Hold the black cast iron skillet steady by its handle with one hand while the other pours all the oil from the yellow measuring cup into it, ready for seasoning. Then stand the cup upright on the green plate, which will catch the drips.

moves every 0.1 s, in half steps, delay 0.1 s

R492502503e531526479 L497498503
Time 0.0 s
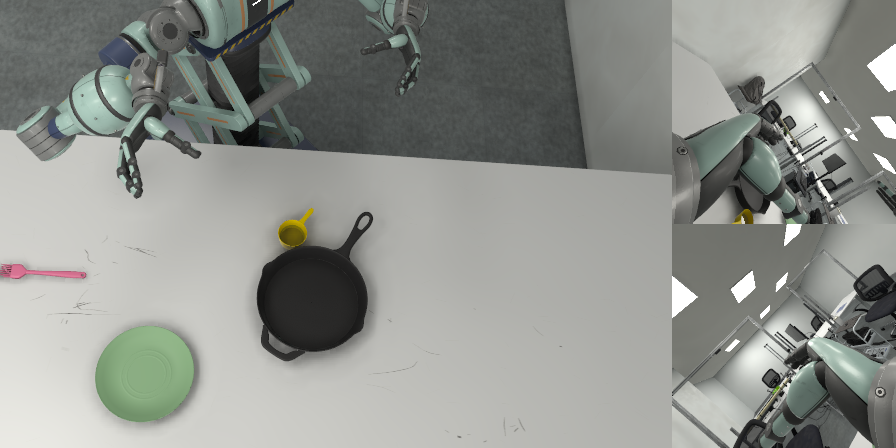C565 R454778398565501424424486436096t515488623i521606624m504606625r487607622e378834450 L558828496425495434434501575096t515512623i521394624m504394625r487393622e572897597

R494502502501500502500t500503501i500497501m500496500r500496500e535532473 L499498503502500499500t500497501i500503501m500504500r500504500
R504506499499496504500t500505501m500498500 L500496500504500501500t500493501i500507501m500507500r500507500
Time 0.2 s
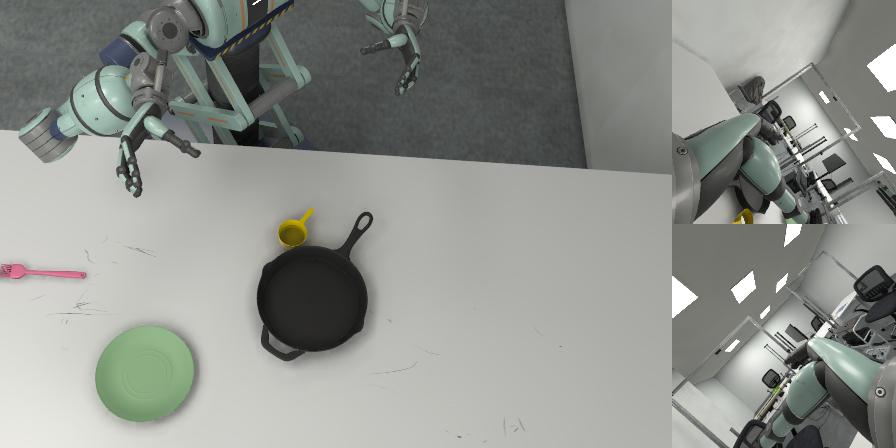C565 R454778398565502424425486436096t515488623i521605624m504606625r487606622e380837448 L558828496425496434434501575096t515512623i521395624m504394625r487394622e572897597

R515508501496494512500t500518504i500490503m500495501 L500494500509502501500t500490501i500510501m500510500r500510500
R526512502494492519500t500501500i500499500m500498500r500499500e523510486 L498492501513502500500t500489500i500511500m500511500r500511500
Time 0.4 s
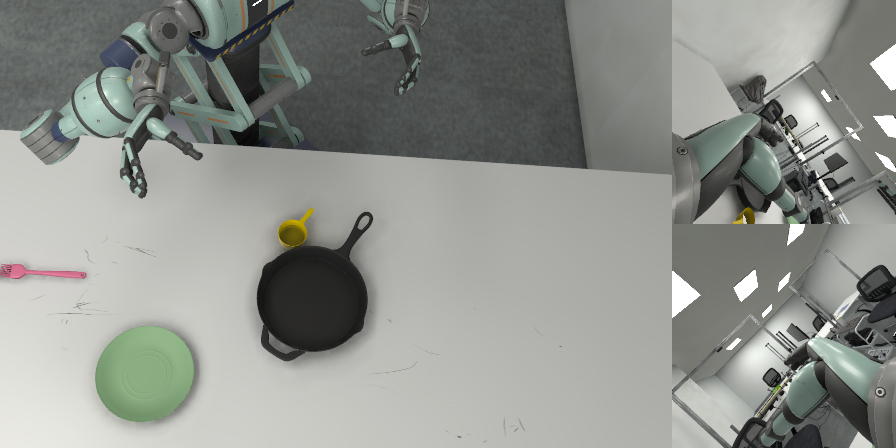C565 R456779398566503425427482434093t515494625i521602626m504603625r488603622e380837448 L558828496424497435435498576089t515505624i521402626m504400625r487400622e574896596

R539518502493490523500i500500499e528512482 L499492498517502501500t500489500i500510500m500511500r500511500
R550522504491486529500 L498492494523500500500t500489500i500510500m500511500r500511500
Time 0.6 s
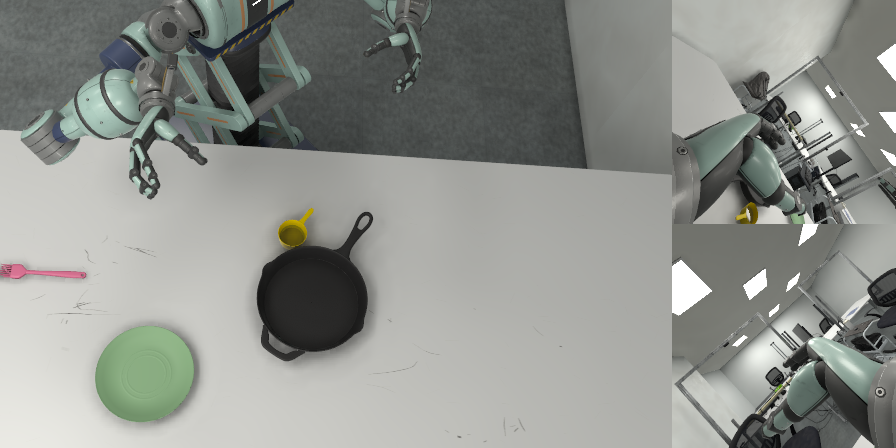C565 R461780398568508427431474433090t515495625i521598626m504602626r488603622e381836447 L558827495424501435435493576076t515499624i521408625m504408625r488407622e577892595

R556528504491486530500 L497494491527498499500t500495500i500502500m500501500r500506500
R556530504492486532500 L494496487527498499500t501482499i500509500m500505500r500506500
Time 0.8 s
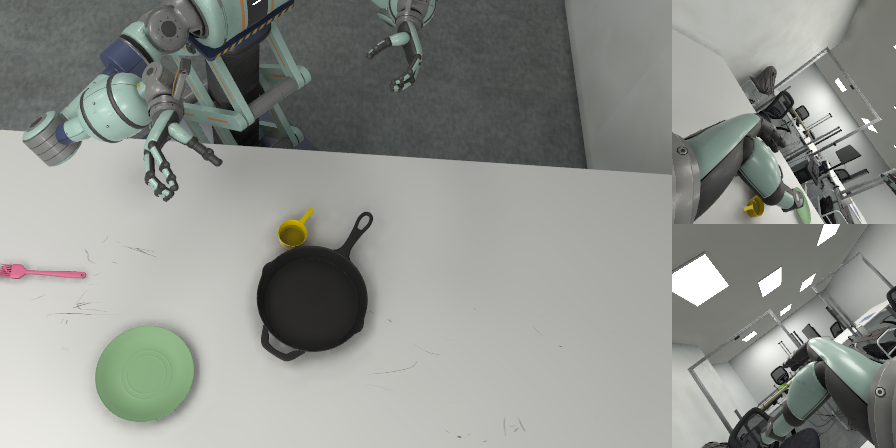C565 R468784398571514431438464430093t515492624i521598627m504602625r488603622e383838446 L558827494424508435435486574065t515493624i521413626m504413625r488413622e581887593

R558532508490484533500 L490500484530496500500t500498500i500501500m500502500r500501500
R554536511490484533500 L489504480530494500500t500499500i500503500m500505500r500502500
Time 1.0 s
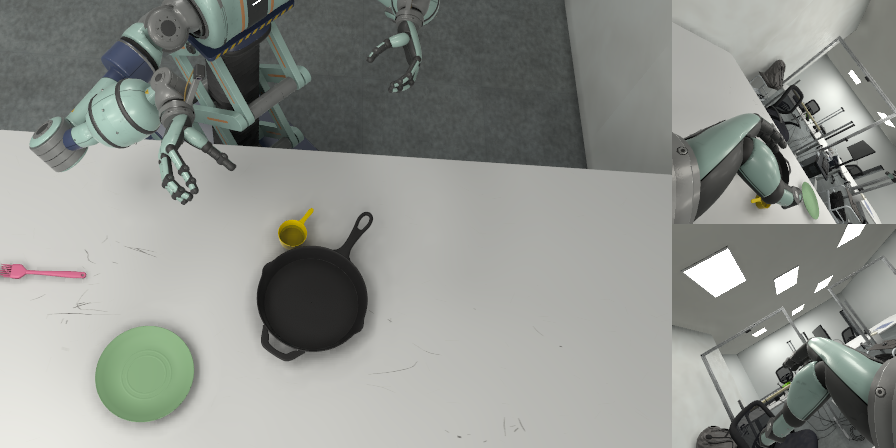C565 R475787399572521434448454428093t515491624i521598627m504602625r488603622e386839444 L557828492425515436434477571054t516485624i521417626m504414625r488415622e585882590

R554540511490486533500 L488508477529492499500r500501500
R554542511492486532500 L485514474528492497500i500501500
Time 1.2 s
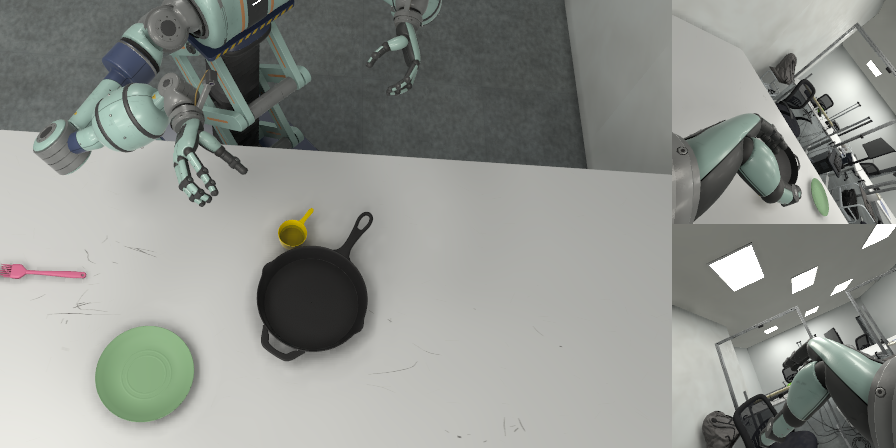C565 R481792400573528437458445428093t515491624i521598627m504602625r488603622e388841443 L556829489427522435432470567058t515489624i521416626m504416625r488415622e588877586

R553546514492486532500 L483518470528490495500
R551548514492486532500 L481520464527490491500
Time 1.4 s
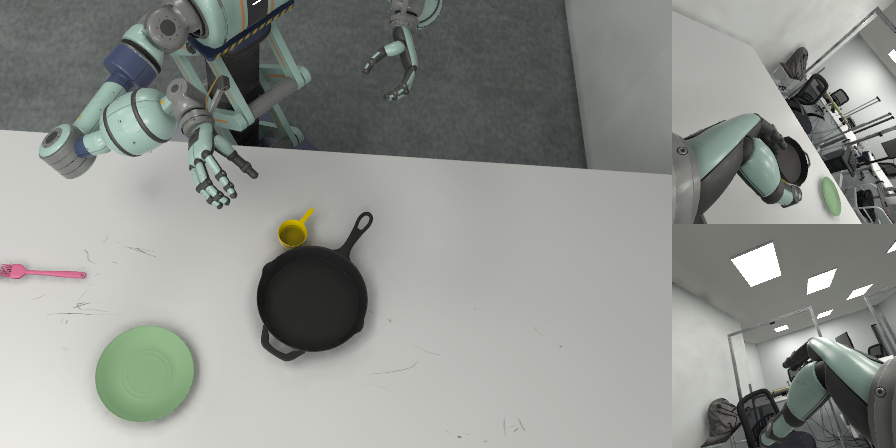C565 R488798401572535440469438428093t515491624i521598627m504602625r488603622e390842442 L555832486430531436429464560058t515489624i521416626m504416625r488416622e589872581

R552552516492486532500e535520484 L478526459526490489500
R548554517492486532500 L478530455523488488500
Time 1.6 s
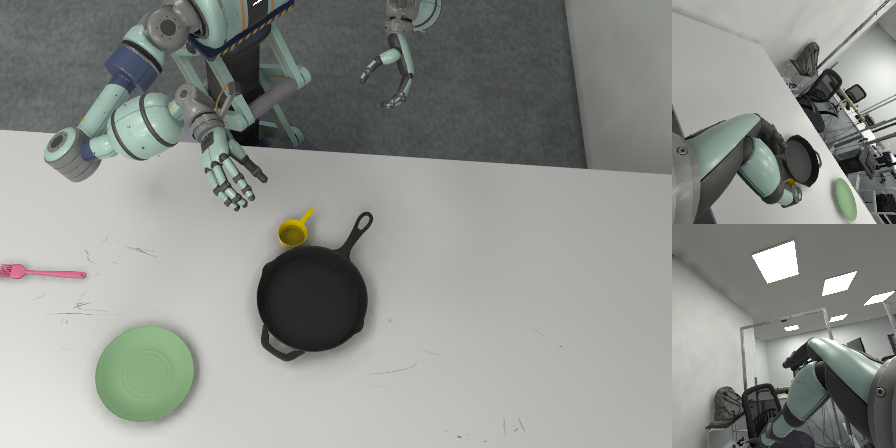C565 R494804403570542442481433428093t515491624i521598627m504602625r488603622e392843441 L553835481434540437425461554058t515489624i521417626m504416625r488416622e590868575

R547556520490484533500 L477536451522488484500
R546558523490484533500 L476540449519490481500
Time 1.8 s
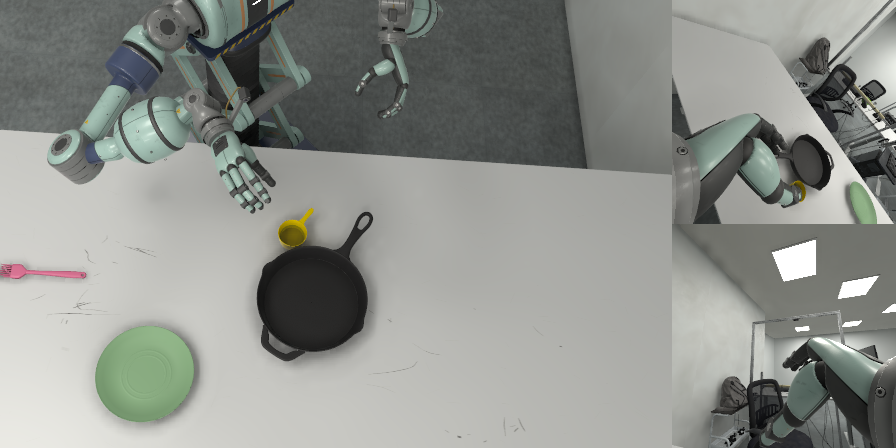C565 R499810405568549445494428430093t515491624i521598627m504602625r488603622e394845440 L551839476439549437421461547058t515489624i521417626m504416625r488416622e589865568

R544560523492486532500 L479546446516490478500e478492442
R542560524492486532500 L485552444513492477500
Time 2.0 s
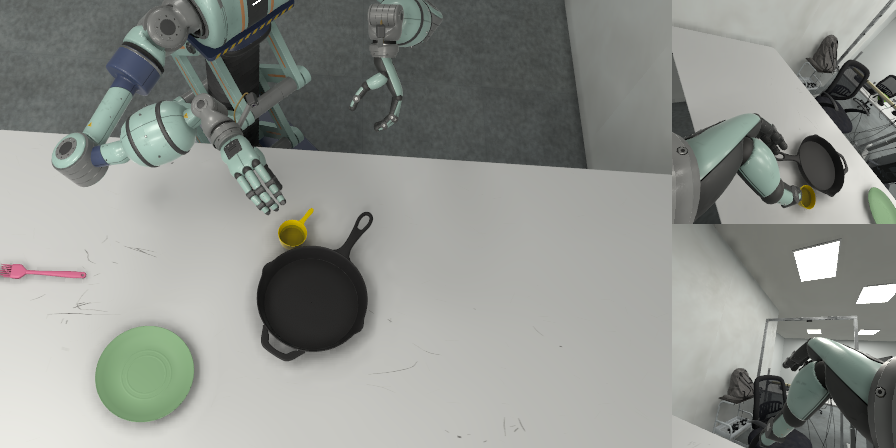C565 R504818407564555446507426433093t515491624i521598627m504602625r488603622e396846439 L550845469446557439416465542058t515489624i521417626m504416625r488416622e587863562

R538562525492486532500 L489556443511496475500
R534564526492486532500 L497558446507498477500
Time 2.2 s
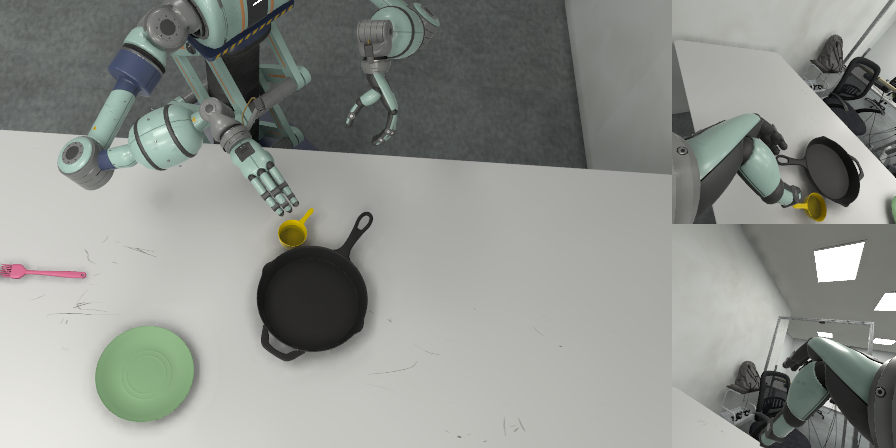C565 R509825410559561448520426436093t515491624i521598627m504602625r488603622e399848439 L549852463452565441412471539058t515489624i521417626m504416625r488416622e585863557

R531566528492486532500 L502560451505500477500
R529566528492486532500e531516492 L509564453503502478500
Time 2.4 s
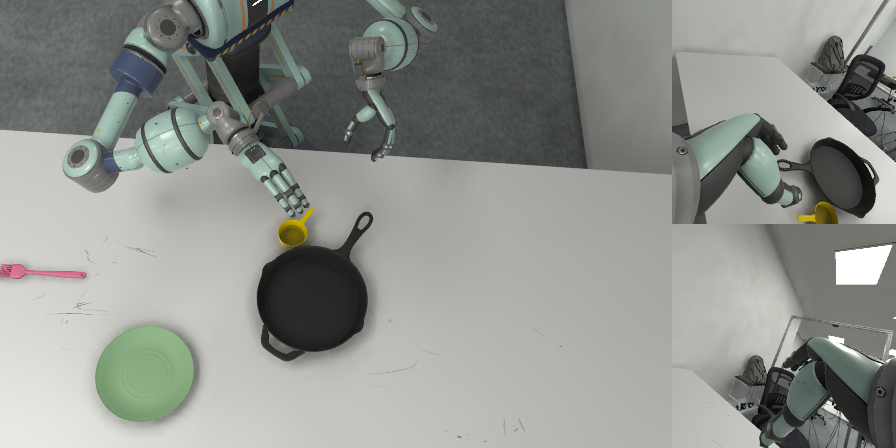C565 R513833413554567449533427440093t515491624i521598627m504602625r488603622e401850438 L550859457458570442410478538058t515489624i521417626m504416625r488416622e583863555

R527566529490486533500 L514564455500504481500
R523566530490486533500 L519566458501508483500
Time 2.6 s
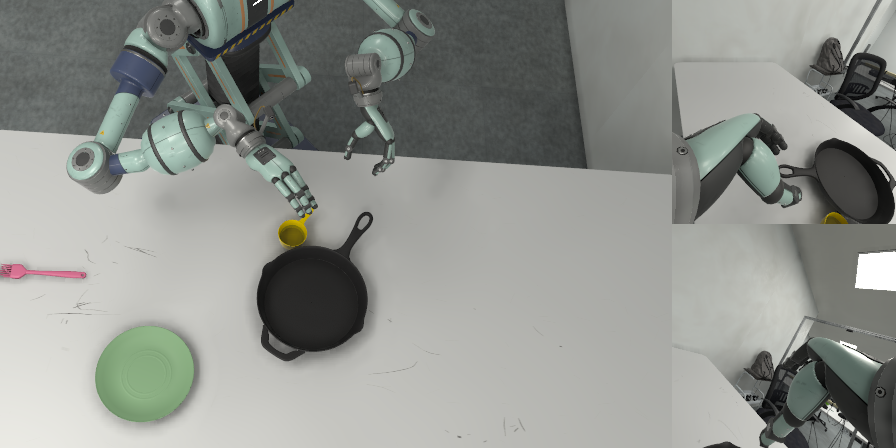C565 R516841416548571449545430445093t515491624i521598627m504602625r488603622e403851438 L551866452463573443410485540058t515489624i521417626m504416625r488416622e582865554

R519566532492486532500 L523566461501512483500
R515566531492486532500 L524564464499514484500e488524502
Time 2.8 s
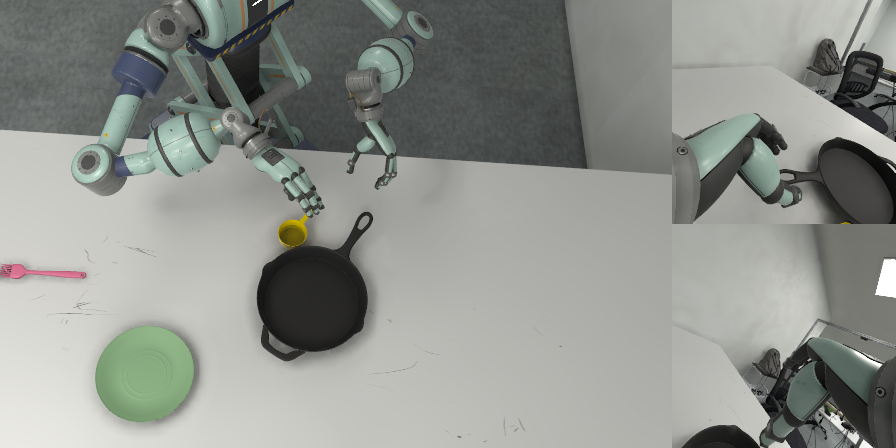C565 R518848419541575448557434450093t515491624i521598627m504602625r488603622e405852437 L554874447465576445411490544058t515489624i521417626m504416625r488416622e581866554

R511566532492486532500 L522554471495512487500
R509564533492486532500 L516544480497510491500
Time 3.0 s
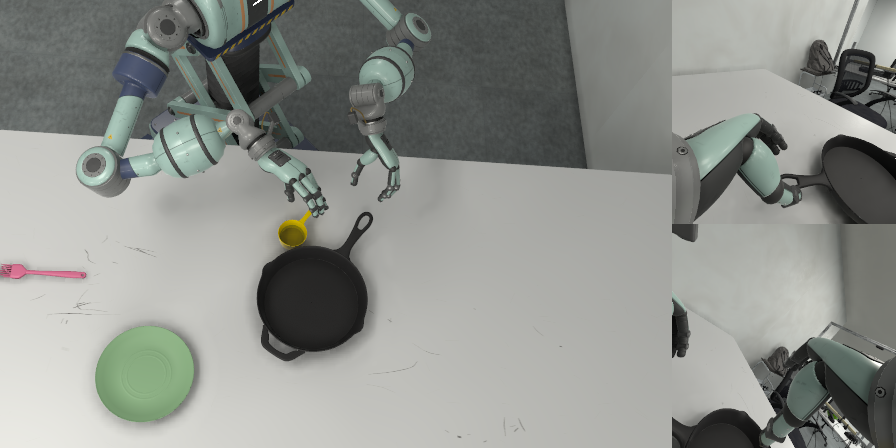C565 R519856422535578448567441455093t515491624i521598627m504602625r488603622e407854437 L557880443466577446413496548058t515489624i521417626m504416625r488416622e580869555

R505564532493486534500 L513532487497508492500
R500562532491486535500 L508522491498508494500
